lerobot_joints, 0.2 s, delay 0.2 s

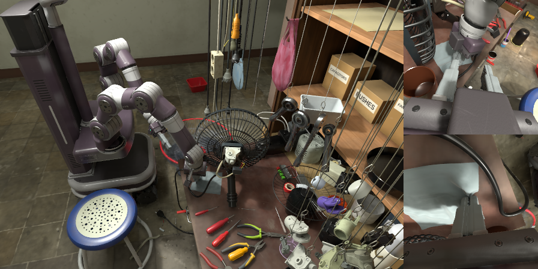R joints 33 28 33 88 27 38 -125, 417 -346 17, 10 27 -96, -94 34 0, 2. L joints -59 3 51 95 -3 -33 2, 329 -263 166, 44 -78 -45, -87 -50 0, 40. Torso joints 176. Camera 280 -1108 915, 16 75 -64, 98 -20 0
{"right_j1.pos": 33.0, "right_j2.pos": 27.9, "right_j3.pos": 33.3, "right_j4.pos": 87.8, "right_j5.pos": 27.1, "right_j6.pos": 38.1, "right_j7.pos": -125.4, "right_grip.pos": 2, "left_j1.pos": -58.6, "left_j2.pos": 3.3, "left_j3.pos": 50.9, "left_j4.pos": 95.1, "left_j5.pos": -2.9, "left_j6.pos": -32.7, "left_j7.pos": 1.9, "left_grip.pos": 42, "t1.pos": 175.7}

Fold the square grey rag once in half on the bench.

{"right_j1.pos": 33.0, "right_j2.pos": 25.3, "right_j3.pos": 32.2, "right_j4.pos": 89.0, "right_j5.pos": 25.8, "right_j6.pos": 40.3, "right_j7.pos": -123.7, "right_grip.pos": 6, "left_j1.pos": -58.5, "left_j2.pos": 3.2, "left_j3.pos": 50.9, "left_j4.pos": 95.1, "left_j5.pos": -2.9, "left_j6.pos": -32.7, "left_j7.pos": 2.0, "left_grip.pos": 42, "t1.pos": 175.7}
